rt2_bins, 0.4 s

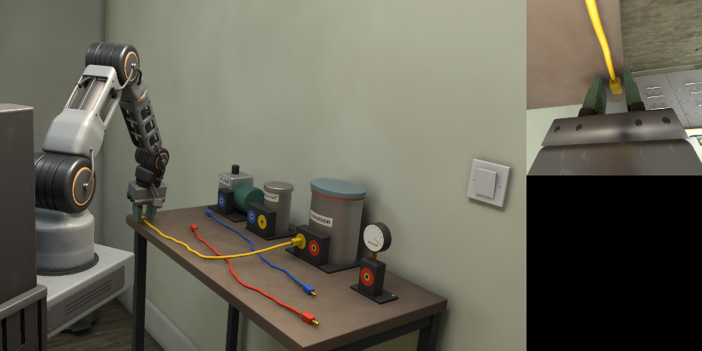R 517 98 23, 11 19 -98, -86 51 0, 30. Base. Camera -789 -758 530, 91 35 -23, 37 -93 8

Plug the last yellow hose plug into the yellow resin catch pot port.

0 127 128 125 128 128 128 255 128 128 128
